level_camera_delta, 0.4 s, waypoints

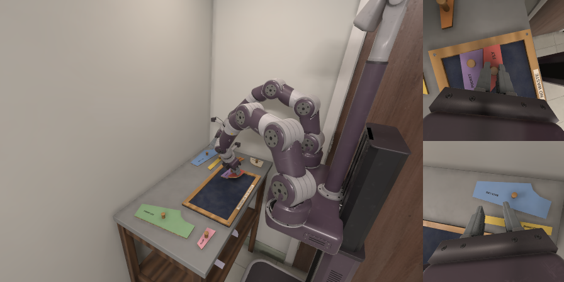R 21 571 1105, -53 84 11, 21 0 98, 40. L 155 645 939, 42 86 30, 59 0 -81, 16. Base. Camera 691, 1 44 90, 100 -3 0

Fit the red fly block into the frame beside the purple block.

R500500500 L499502499500500500484 B500500500
